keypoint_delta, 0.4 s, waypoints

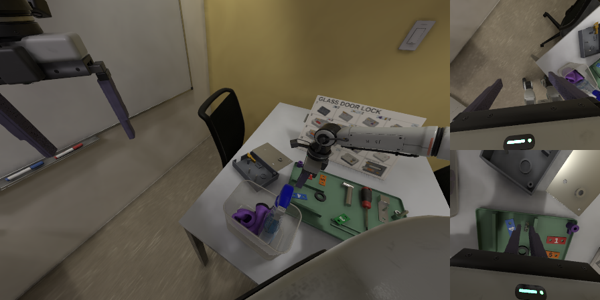R 327 549 384, 0 100 0, 52 0 85, 22. L -265 189 233, 0 100 0, 92 0 39, 128. Base. Head -23 43. Camera 596, 0 68 73, 100 0 0

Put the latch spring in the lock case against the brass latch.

R502527499499499500499499500 L500500500
